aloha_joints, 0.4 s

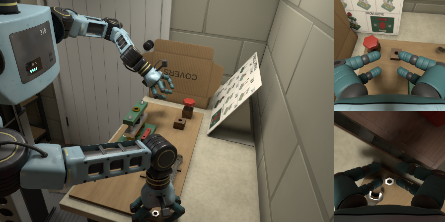R joints 66 44 -80 79 -116 82 17, 544 -294 860, 5 -17 -98, -94 -34 1, 26, tips 19 -21 109, 19 21 109, -19 21 109, -19 -21 109. L joints 64 63 -81 128 -155 64 -18, 533 192 992, 76 -7 -64, -10 -100 0, 30, tips 19 23 109, 19 -23 109, -19 -24 109, -19 24 109. Torso joints 739. Base. Camera 563 -669 1443, -4 85 -52, 99 9 7
[1.111, 1.105, -1.405, 2.229, -2.702, 1.112, -0.318, 0.27, 0.019, 0.023, 0.109, 0.019, -0.023, 0.109, -0.019, -0.024, 0.109, -0.019, 0.024, 0.109, 1.144, 0.762, -1.400, 1.372, -2.019, 1.438, 0.294, 0.23, 0.019, -0.021, 0.109, 0.019, 0.021, 0.109, -0.019, 0.021, 0.109, -0.019, -0.021, 0.109, 0.739, 0.000, 0.000, 0.000]

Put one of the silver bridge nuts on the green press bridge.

[1.111, 1.103, -1.405, 2.226, -2.700, 1.111, -0.319, 0.26, 0.019, 0.022, 0.109, 0.019, -0.023, 0.109, -0.019, -0.023, 0.109, -0.019, 0.023, 0.109, 1.140, 0.758, -1.402, 1.364, -2.022, 1.431, 0.292, 0.21, 0.019, -0.019, 0.109, 0.019, 0.018, 0.109, -0.019, 0.019, 0.109, -0.019, -0.019, 0.109, 0.739, 0.000, 0.000, 0.000]
